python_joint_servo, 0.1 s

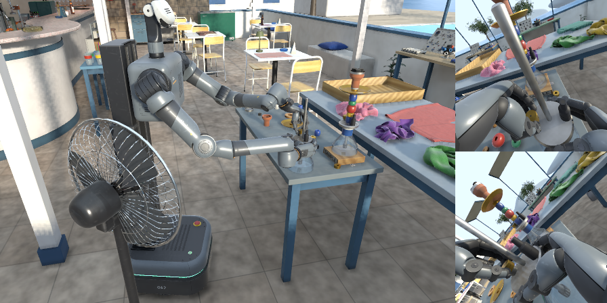R joints 35 9 -12 59 95 -42 12, 697 28 846, -7 99 -9, 99 6 -11, 80, tips 16 -6 124, 28 98 124, 6 83 124, -16 87 121. L joints 45 21 -43 85 11 -85 89, 689 65 888, 14 -22 -97, -83 -56 1, 21, tips 17 -27 124, 25 -63 124, 6 -65 124, -13 -41 66. Torso joints 619. Base. Camera 457 -1365 1492, -7 89 -45, 100 8 -1
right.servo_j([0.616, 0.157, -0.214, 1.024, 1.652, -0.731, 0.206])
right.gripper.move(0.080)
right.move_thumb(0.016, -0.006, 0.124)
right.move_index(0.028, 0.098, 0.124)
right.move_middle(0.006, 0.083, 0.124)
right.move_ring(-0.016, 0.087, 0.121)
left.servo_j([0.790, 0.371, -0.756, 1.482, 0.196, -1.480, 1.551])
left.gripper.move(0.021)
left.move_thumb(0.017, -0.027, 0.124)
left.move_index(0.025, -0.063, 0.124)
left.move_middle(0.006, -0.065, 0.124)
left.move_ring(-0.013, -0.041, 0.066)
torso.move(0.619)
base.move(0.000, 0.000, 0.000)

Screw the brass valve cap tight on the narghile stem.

right.servo_j([0.627, 0.154, -0.207, 0.992, 1.659, -0.737, 0.191])
right.gripper.move(0.065)
right.move_thumb(0.017, 0.016, 0.127)
right.move_index(0.027, 0.077, 0.126)
right.move_middle(0.005, 0.083, 0.124)
left.servo_j([0.776, 0.501, -0.740, 1.537, 0.455, -1.229, 1.143])
left.gripper.move(0.004)
left.move_thumb(0.019, -0.047, 0.117)
left.move_index(0.024, -0.056, 0.122)
left.move_middle(0.006, -0.056, 0.121)
left.move_ring(-0.013, -0.041, 0.063)
torso.move(0.620)
